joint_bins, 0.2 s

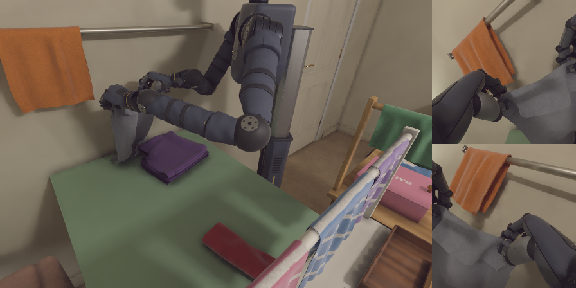R joints 29 -1 -70 107 -52 -96 75, 498 67 1124, 69 -1 -73, 70 -27 66, 0, tips 18 45 121, 21 60 126, 3 59 125, -13 52 122, -28 54 109. L joints 13 56 -24 112 73 -17 -8, 559 208 1124, 48 -47 -74, -67 34 -66, 0, tips 16 -45 120, 22 -61 126, 4 -60 125, -12 -54 121, -28 -57 109. Torso joints 860. Base. Camera 238 974 1441, -4 -85 -53, -100 3 3

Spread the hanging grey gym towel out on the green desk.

139 126 124 127 125 136 122 0 128 128 128 128 128 128 128 128 128 128 128 128 128 128 128 105 123 159 140 100 135 150 0 128 128 128 128 128 128 128 128 128 128 128 128 128 128 128 128 128 128 128
